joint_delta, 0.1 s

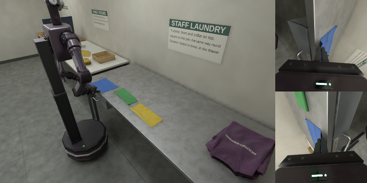R joints -5 46 -95 93 62 -5 -41, 236 -131 835, 80 34 -50, -53 0 -85, 2. L joints -5 48 -96 93 62 -3 -39, 229 145 836, 79 -35 -50, 53 0 85, 2. Torso joints 901. Base. Camera -225 -1499 1693, 48 69 -54, 81 -59 -4

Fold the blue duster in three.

R519546504578449444502502 L520546502577449445499502 B500500500
